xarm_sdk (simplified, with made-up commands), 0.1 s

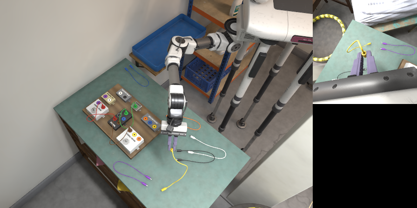R 485 683 294, -5 59 -81, 100 8 0, 10. Base. Camera 497 1159 1385, 7 -53 -84, -99 -17 2
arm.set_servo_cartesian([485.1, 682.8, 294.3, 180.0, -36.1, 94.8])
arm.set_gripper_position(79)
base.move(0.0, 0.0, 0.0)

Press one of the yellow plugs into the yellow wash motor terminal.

arm.set_servo_cartesian([508.9, 635.6, 267.9, 180.1, -38.1, 92.3])
arm.set_gripper_position(0)
base.move(0.2, 0.0, 0.0)
